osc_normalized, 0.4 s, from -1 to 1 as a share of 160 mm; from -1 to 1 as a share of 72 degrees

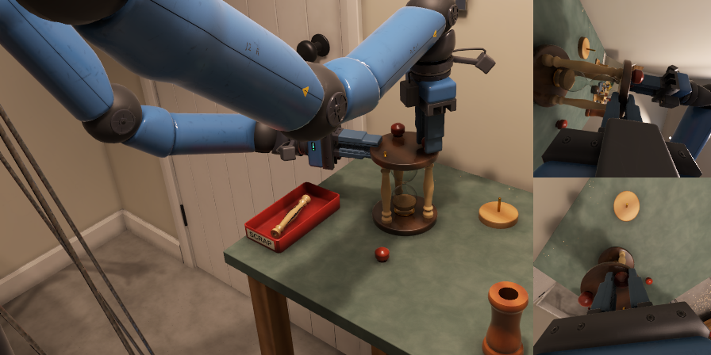R 653 -83 171, 0 0 -100, -43 -90 0, 24. L 608 4 146, 45 -89 0, 0 0 100, 13. Base. Camera -96 -718 718, 46 72 -52, 79 -60 -12

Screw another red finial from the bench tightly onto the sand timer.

[0.000, 0.000, 0.000, 0.000, 0.000, -0.660, 0.99, 0.000, 0.000, 0.000, 0.000, 0.000, 0.000, 0.99, 0.000, 0.000, 0.000]
